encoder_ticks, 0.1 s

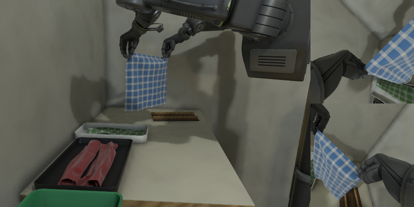R joints 109 52 -105 121 57 -60 84, 537 -132 341, 15 21 -97, 99 0 16, 0, tips 15 39 102, 19 47 105, 3 44 103, -11 42 102, -23 44 92. L joints 103 32 -97 100 61 -70 58, 597 76 342, 12 12 -98, -96 25 -9, 0, tips 13 -35 105, 20 -42 106, 2 -42 106, -10 -38 103, -23 -40 92. Torso joints 845. Base. Camera -33 826 373, 53 -81 -24, -83 -55 2
3290,2643,858,3427,2696,1362,3005,0,15,39,102,19,47,105,3,44,103,-11,42,102,-23,44,92,3222,2411,943,3181,2740,1250,2707,0,13,-35,105,20,-42,106,2,-42,106,-10,-38,103,-23,-40,92,845,0,0,2048

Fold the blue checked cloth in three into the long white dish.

3290,2601,868,3421,2710,1327,3044,0,15,51,96,17,37,101,3,43,103,-11,42,102,-23,44,92,3220,2436,943,3170,2752,1281,2641,0,15,-58,95,16,-29,100,4,-33,102,-10,-39,103,-23,-40,92,845,0,0,2048
